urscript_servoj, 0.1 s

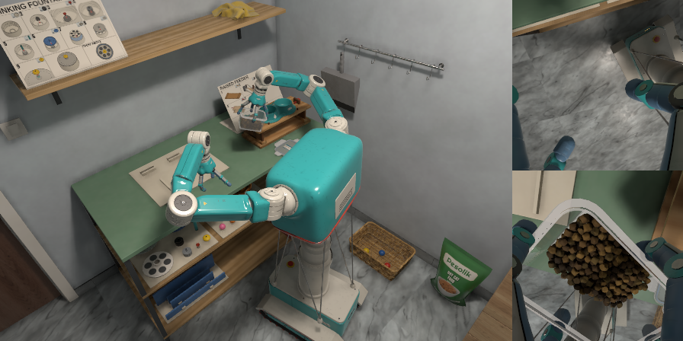R joints 91 66 -49 104 -81 95 20, 483 -211 272, 27 21 -94, -70 -63 -34, 126, tips 0 -71 122, 47 0 123, 0 74 121, -47 0 123. L joints 94 78 -57 120 -64 102 -7, 367 267 237, 0 -1 -100, 27 -96 1, 66, tips 0 40 120, 95 0 110, 0 -40 120, -95 0 110. Torso joints 348. Base. Camera -463 985 1167, 48 -60 -64, -82 -57 -7
servoj([1.5892, 1.1448, -0.8624, 1.8126, -1.4056, 1.6531, 0.3503]) # right
rq_move(0) # right
set_thumb([0.000, -0.071, 0.122]) # right
set_index([0.047, 0.000, 0.123]) # right
set_middle([0.000, 0.074, 0.121]) # right
set_ring([-0.047, 0.000, 0.123]) # right
servoj([1.6493, 1.3568, -1.0031, 2.0861, -1.1195, 1.7801, -0.1158]) # left
rq_move(121) # left
set_thumb([0.000, 0.040, 0.120]) # left
set_index([0.095, 0.000, 0.110]) # left
set_middle([0.000, -0.040, 0.120]) # left
set_ring([-0.095, 0.000, 0.110]) # left
set_torso([0.348])
set_base([0.000, 0.000, 0.0000])

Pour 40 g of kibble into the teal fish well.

servoj([1.5160, 1.2828, -0.8041, 1.8021, -1.3879, 1.5762, 0.0807]) # right
rq_move(20) # right
set_thumb([0.000, -0.034, 0.125]) # right
set_index([0.003, 0.001, 0.109]) # right
set_middle([0.000, 0.024, 0.125]) # right
set_ring([-0.003, 0.001, 0.108]) # right
servoj([1.6481, 1.3579, -1.0031, 2.0881, -1.1202, 1.7788, -0.1158]) # left
set_thumb([0.000, 0.039, 0.119]) # left
set_index([0.096, 0.000, 0.108]) # left
set_middle([0.000, -0.040, 0.121]) # left
set_ring([-0.097, 0.000, 0.107]) # left
set_base([0.000, 0.000, 0.0002])
